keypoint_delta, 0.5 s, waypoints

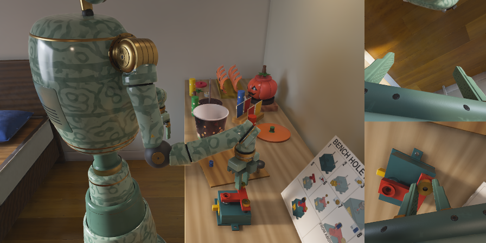R 194 678 773, 0 100 0, 79 0 61, 27. L -135 742 1253, 0 100 0, -72 0 69, 110. Base. Camera 773, -1 48 88, 100 3 0

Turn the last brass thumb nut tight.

R500500500497501535504501465 L500500500 B500500500
